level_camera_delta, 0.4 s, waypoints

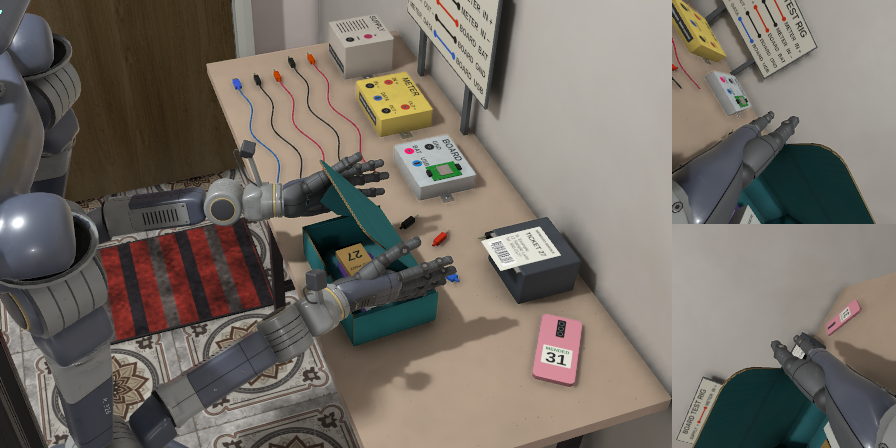R 81 960 1002, 23 -14 96, 97 15 -21, 47, tips 67 90 85, 35 146 93, 6 157 98, -23 148 94, -49 124 82. L 39 960 1098, 81 -13 -57, -59 -14 -80, 48, tips 70 -88 86, 34 -146 93, 6 -157 97, -23 -146 96, -49 -124 81. Base. Camera 1118, 0 68 73, 100 0 0

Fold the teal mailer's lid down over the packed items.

R485515503488490489505t503495504r500500500l500499501 L494514492515510500503t499503503i500500500m500500500r500499498l500502503 B500500500
